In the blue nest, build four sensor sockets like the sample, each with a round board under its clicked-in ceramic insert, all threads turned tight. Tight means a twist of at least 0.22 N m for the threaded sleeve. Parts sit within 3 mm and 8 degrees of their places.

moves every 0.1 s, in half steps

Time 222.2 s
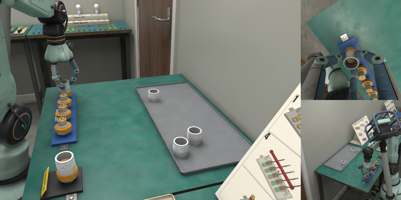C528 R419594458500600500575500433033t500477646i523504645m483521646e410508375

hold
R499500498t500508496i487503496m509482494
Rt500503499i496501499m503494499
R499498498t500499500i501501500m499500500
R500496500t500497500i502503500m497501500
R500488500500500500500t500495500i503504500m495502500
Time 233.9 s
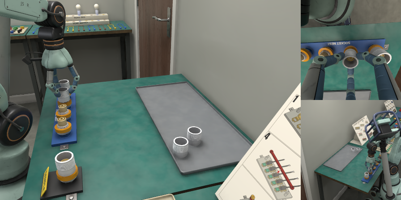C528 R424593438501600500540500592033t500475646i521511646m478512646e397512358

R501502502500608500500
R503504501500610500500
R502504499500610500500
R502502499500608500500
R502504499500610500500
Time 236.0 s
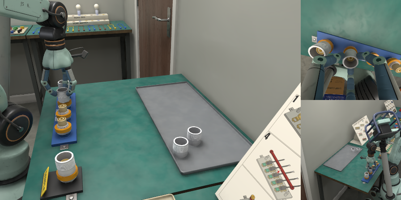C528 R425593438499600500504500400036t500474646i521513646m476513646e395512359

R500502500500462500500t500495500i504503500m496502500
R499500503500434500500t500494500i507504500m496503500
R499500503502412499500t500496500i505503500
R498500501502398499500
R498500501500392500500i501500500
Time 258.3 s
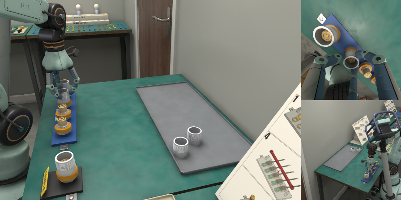C528 R424594438500600500556500417035t500476646i524507646m483521646e396512358

R500488500500500500500t500495500i503503500m494501500
R502478499500496500500t500490500i507509500m489502500
R513466495500486500500t500492500i506508500m490498500
R530458489500476500500i504506500m493496500
R558466474500464500500i501503500
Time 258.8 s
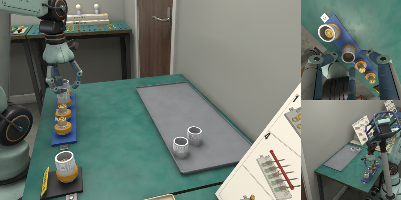C528 R427587437500600500564500423053t500465646i530516646m472520646e393512358

R582482463500454500500m499498500
R596492460500452500500m499499500
R600496458499450498500
R599500456499450498500
R598502454499450498500
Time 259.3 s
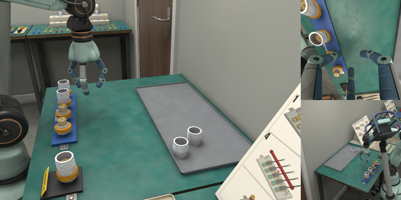C528 R452584426499600501591501459054t500465646i530517646m470518646e379506381

R601504456499450498500
R601506456499450496500
R601508456499448496500
R599510456499448498500
R599512456499450498500
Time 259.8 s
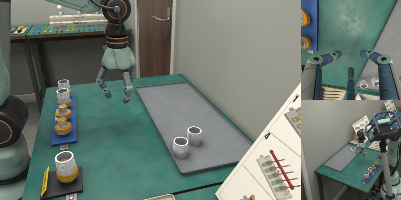C528 R479585414499600500600501506054t500465646i530517646m470518646e396504399

R601512456499450498500
R599512456499450498500
R600514458499450498500
R600516458499450498500
R597518457499450498500
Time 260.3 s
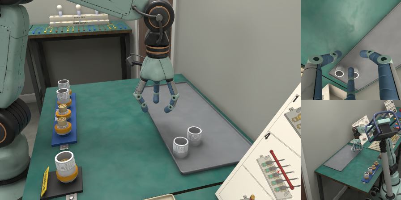C528 R506588402499600501586500551054t500465646i530517646m470518646e421508402

R591520459499448498500
R585522464499448498500
R570520471499450498500
R556518479499450498500
R537518486499450498500
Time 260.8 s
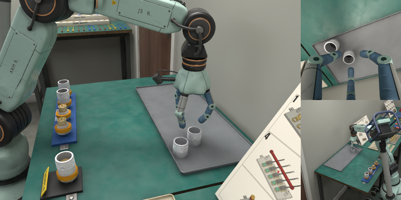C528 R527593392499600500552500585054t500465646i530517646m470518646e442517399

R524516491501452497500
R513512495501460497500
R504510499499470498500
R500506500499482498500
R501502502
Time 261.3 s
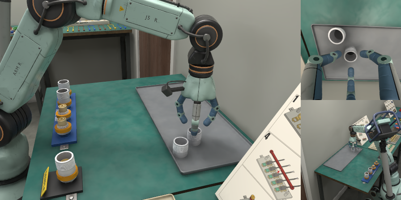C528 R530596391500600500521500598054t500465646i530517646m470518646e445519399

hold
hold
hold
R499506498
R501514497
R501520497
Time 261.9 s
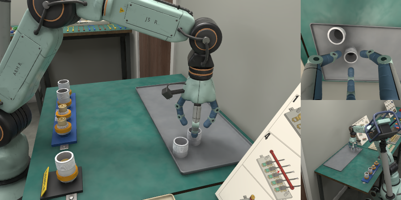C528 R530598391500600500521500598054t500465646i530517646m470518646e445520399

R500524500
R498520501
R500514500
R500508500
R500504500
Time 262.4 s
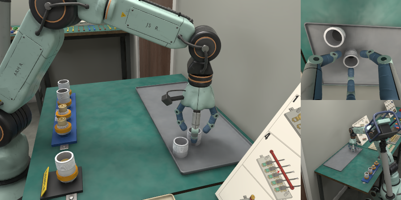C528 R530602391500600500521500598054t500465646i530517646m470518646e446520399

R500502500
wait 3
Rt500504500i496498500m504497500
hold
Rt500504500i496498500
Rt500504500i496498500m504498500
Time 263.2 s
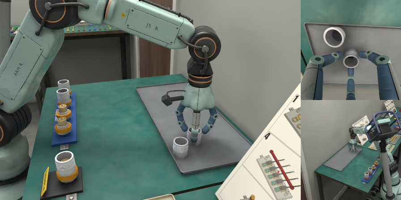C528 R530602391500600500521500598046t500469646i527515646m473515646e446520399

Rt500504500i496498500m504498500
Rt500504500i496498500m504498500
Rt500504500i496498500m504498500
Rt500504500i496498500m504498500
Rt500501500i499500500m501499500
Rt500504498i493496497m507496497
Rt500509496i488493494m512493494
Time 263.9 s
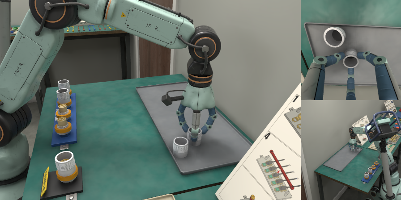C528 R530602391500600500521500598036t500474647i523513647m478513647e446520399

Rt500512495i485491492m515491492
R500496500i485492494
R500490500500498500500m514492494
R496480501500492500500i486493494m514493494
R493466503500484500500
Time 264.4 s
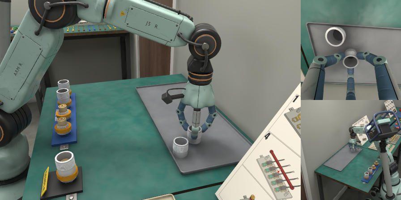C528 R530600391500600500518500598034t500475646i522512646m479512646e445520399

R477454507500472500500
R454448513500462500500
R432452519500458500500
R417460523500456500500
R409468524501454502500
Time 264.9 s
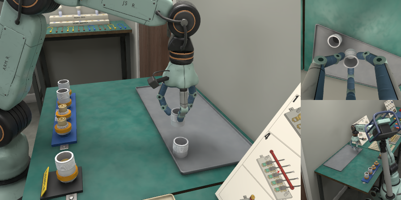C528 R516588395501600500484500599034t500475646i522512646m479512646e430511401

R407474525501456502500
R405480527501456502500
R404482528499456503500
R405486525498456501500
R403488526500456500500
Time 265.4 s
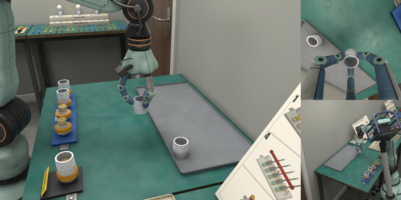C528 R489582402501600500444501583034t500475646i522512646m479512646e404504402

R403490526501456502500
R404492528501456502500
R404494528501456502500
R401496527501454502500
R401498527501454502500
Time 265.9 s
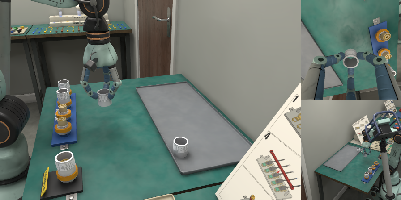C528 R462581409501600500415501552034t500475646i522512646m479512646e377505397

R404500528501456502500
R407504526501456502500
R411506525501456502500
R422508521501456502500
R436510518501456504500
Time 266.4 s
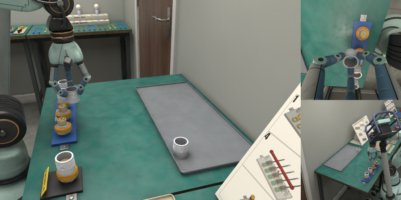C528 R437582416501600500401501512034t500475646i522512646m479512646e362512373

R454510515501456504500
R470510511501454502500
R481510507500460500500
R493510503500470500500
R498508501501480502500
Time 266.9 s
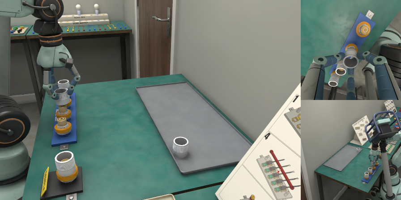C528 R430585418500600500403500474034t500475646i522512646m479512646e366515360

R500504500501490502500
hold
R500500500
Ri486492493
hold
hold
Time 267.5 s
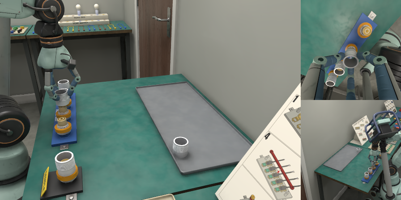C528 R430586418499600500405499470034t500475646i522512646m479512646e365515361

R498504501
R496510500497500499500
R496518500
R500524500
R500522500
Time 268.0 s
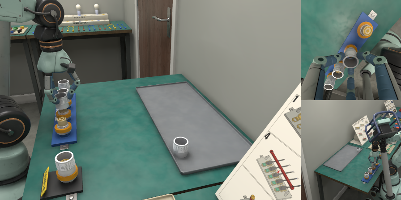C528 R429589418500600499405499470034t500475646i522512646m479512646e367515360

R500516500
R500512500
R500508500
R500506500
R500506500
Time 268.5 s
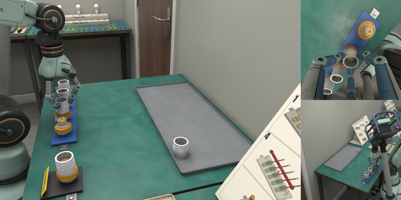C528 R429593418500600499405499470034t500475646i522512646m479512646e367515361

hold
hold
R500502500500530500500
R498502501500562500500
R498504501500586500500
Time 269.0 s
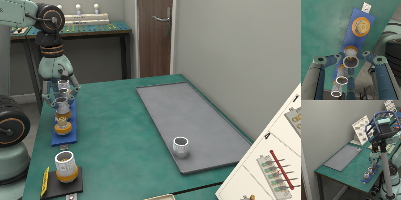C528 R429593418500600499400500500034t500475646i522512646m479513646e366515361

R501504502500602500500
R501502502498608501500
R500502500499608503500
R500504500500608500500
R501504502500610500500
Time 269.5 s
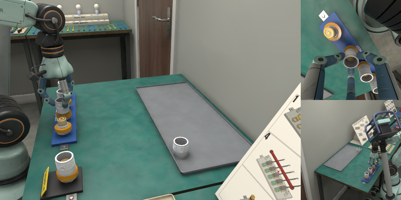C528 R429593418500600500447500585034t500475646i522512646m479513646e366515362

R501502502500612500500
R501502502500610500500i485493494m512492495
R500504500501608502500
R500504500501610502500
R501502502500610500500
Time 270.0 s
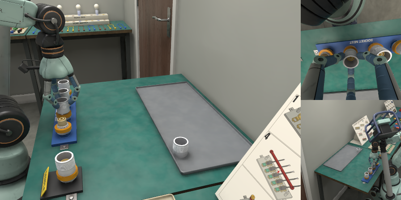C528 R430593418500600501545500589034t500475646i522512646m479512646e365515362

R501502502500610500500
R500504500500610500500
R500504500500608500500
R500504500501610502500
R500504500501610502500
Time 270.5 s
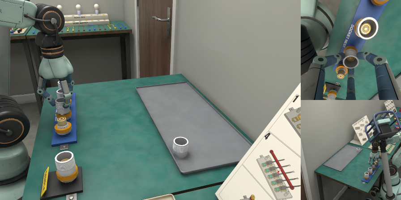C528 R430593418500600501600500506034t500475646i522512646m479513646e365515362

R500502500500610500500
R500502500500610500500
R500504500500610500500
R500504500500608500500
R500502500500608500500
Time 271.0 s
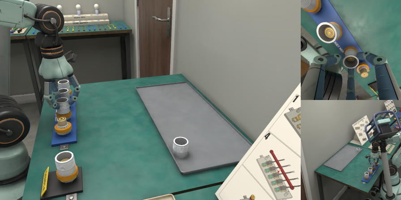C528 R430593418501600500557500418034t500475646i522512646m479513646e365515361

R499502498498610501500
R499504498498610501500
R500504500500606500500
R498502501500594500500
R498502501500576500500
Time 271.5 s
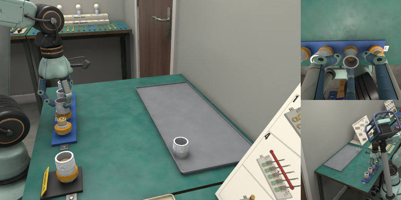C528 R429593418500600500466500406034t500475646i522512646m479513646e366515361

R500504500500542500500
R500502500498516501500
hold
R500504500500500500500
hold
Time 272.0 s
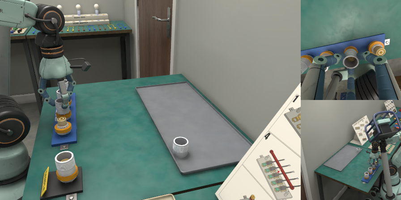C528 R429593418500600499455500411034t500475646i522512646m479513646e366515361

hold
R500502500t500508497i488495495m510493496
R500500500t500503499i496498499m503498499
R500500500500498500500t500499500i501500500m499501500
R500500500500488500500t500497500i503501500m497502500
R500502500500462500500t500495500i504502500m496502500
R500502500500434500500
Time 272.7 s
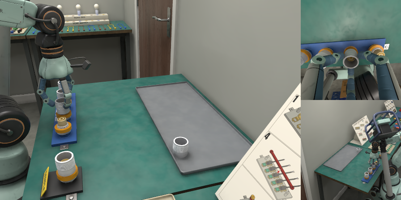C528 R429593418500600499474500403042t500471646i525514646m475515646e366515361

R500500500500412500500m497502500
R500498500502398499500t500498500i502501500
R501498502502394499500i501501500m498501500
R501500502500392500500
R500500500500392500500i501501500
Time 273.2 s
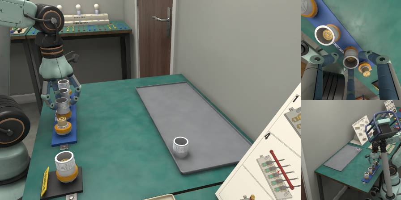C528 R430593418501600500566499425047t500468646i527515646m472516646e366515361

R498500501500392500500
R497500499500392500500
R499500498501394502500
R500500500500394500500
R500500500500392500500
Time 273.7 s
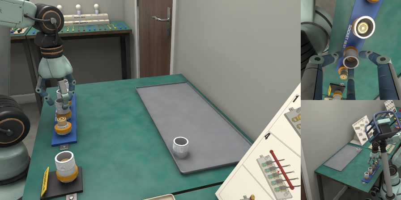C528 R429593418500600500599500517048t500468646i528516646m472516646e365515361

R499500498500390500500
R499500498500392500500
R502500499500394500500
R502500499500392500500
R502500499500392500500
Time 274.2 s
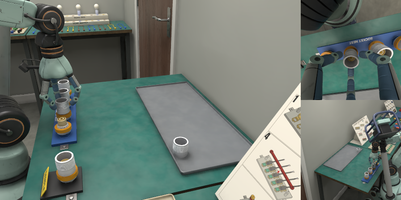C528 R429593418500600500537500593048t500468646i528516646m472516646e365515361

R502500499500392500500
R502500499500390500500
R502500499502392499500
R501500502502392499500
R501500502500392500500
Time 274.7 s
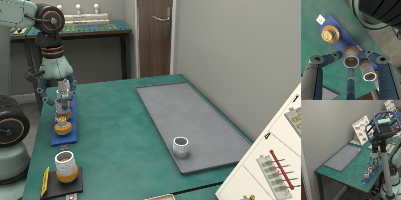C528 R430593418500600500439500579048t500468646i528516646m472516646e365515362

R503500501500390500500
R501500502500394500500
R501500502502408499500
R500500500502428499500
R500500500500458500500
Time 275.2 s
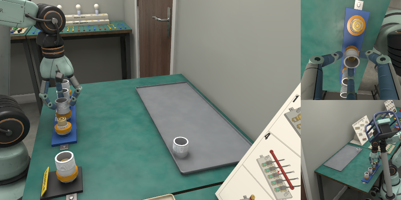C528 R430593418500600500400500508048t500468646i528516646m472516646e365514363

R500500500500486500500
hold
hold
Rt500503500i496498500m504498500
hold
Rt500503501
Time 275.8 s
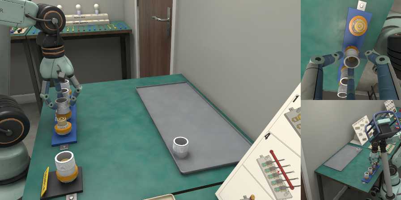C528 R430593418500600500400500505043t500470646i526515646m475515646e365514363

Rt500503500i497498500m504498500
Rt500504500i497498500m504498500
Rt500505500i496498500m504498500
Ri501501500m499500500
Rt500501500i498499499m502498499
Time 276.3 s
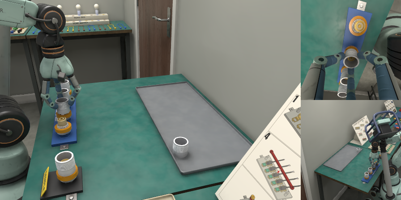C528 R430593418500600500400500505037t500475647i524513647m477513647e365514363

R500500500t500504498i491495497m509495497
Rt500509496i485491494m515491494
R500500500500506500500t500511495i484491493m516491493
R500500500500530500500m515492493
R500502500500560500500
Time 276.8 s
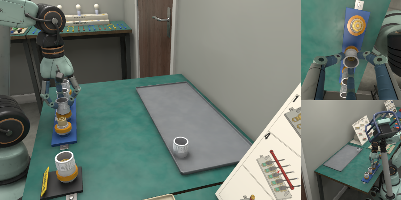C528 R430593418500600500401500510034t500476646i523512646m479512646e365514363

R499502498498584501500
R499502498498600501500
R499502498500608500500
R499504498500610500500
R498504501498610501500
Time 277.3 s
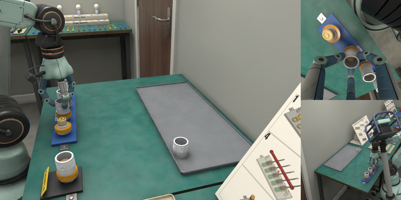C528 R430593418500600501453500588034t500476646i523512646m479513646e364515363

R498502501498610501500
R499502498500610500500
R497502499500610500500
R498502501498610501500
R498504501498608501500
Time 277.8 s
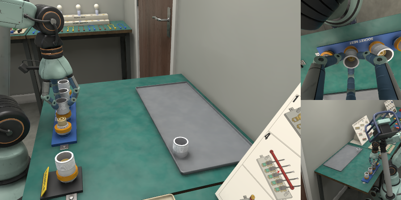C528 R429593418500600500554500584034t500476646i523512646m479512646e365515361

R498502501500608500500
R498502501500610500500
R499504503501610502500i484494493m513492494
R499502503501610502500
R499502503500610500500
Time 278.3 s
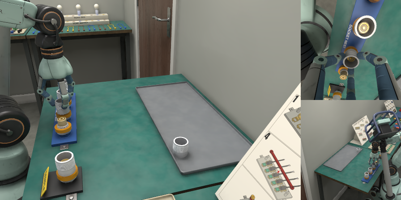C528 R429593418500600500600500497034t500476646i522513646m479512646e366515361

R499502503500610500500
R501502502500612500500
R501502502500610500500
R501502502500610500500i486492494m515492494
R501502502500610500500
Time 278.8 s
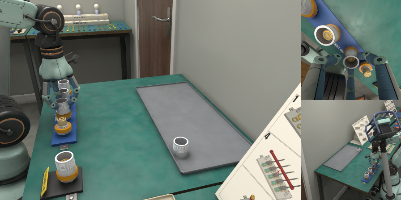C528 R429594418500600500548500412034t500476646i522513646m479512646e366515361

R501502502500610500500
R503502501500608500500
R503502501500592500500
R503502501500574500500
R503502501500542500500
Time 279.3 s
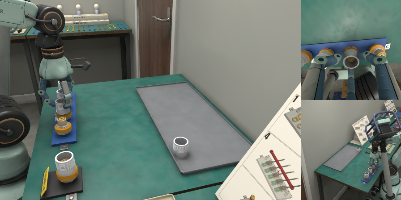C528 R429594418500600500460500408034t500476646i522512646m479513646e366515361

R501502502500516500500
hold
hold
Rt500507498i489495496m511494496
R500500500500498500500t500503499i496498499m504498499
R500500500500494500500t500499500i501500500m499500500
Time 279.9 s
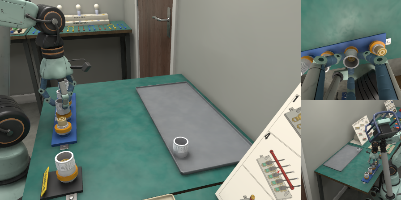C528 R429593418500600500454500411035t500475646i523513646m478513646e366515361

R501500502500486500500t500497500i503501500m497502500
R501500502500462500500t500495500i504502500m496502500
R500500500500434500500
R499500498502412499500
R497500499502398499500t500498500m498501500
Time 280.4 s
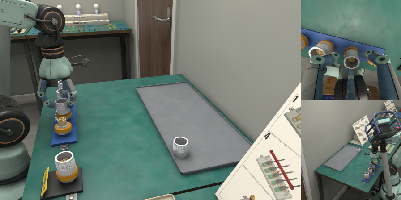C528 R429593418500600500509500400044t500470646i527515646m474515646e366515361

R498500501500394500500i500501500m498501500
R500500500500392500500t500498500i500501500
R499500498500392500500
R499498498500392500500i501501500
R499498498500392500500
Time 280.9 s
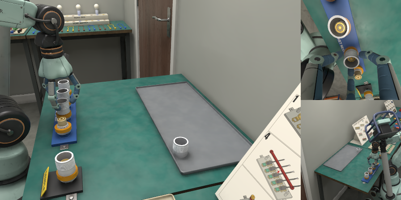C528 R429593418500600500590499456048t500468646i528516646m473516646e367515360

R499500498501390502500
R499500498501392502500
R500500500502392499500
R502500499502392499500
R502500499500392500500
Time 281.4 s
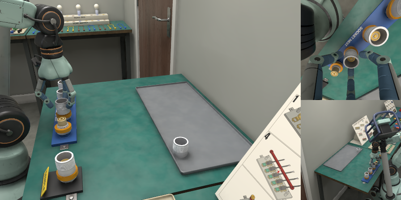C528 R429593418500600500584500555048t500468646i528516646m473516646e365515361

R502500499500392500500
R501500497500392500500
R502500499500392500500
R502500499500392500500
R502500499502392499500
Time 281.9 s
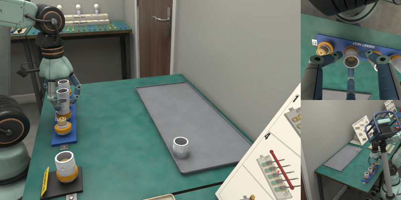C528 R430593418500600500495500600048t500468646i528516646m473516646e365515362

R501500502502392499500
R501500502500392500500
R503500501500392500500
R501500502500390500500
R501500502502394499500
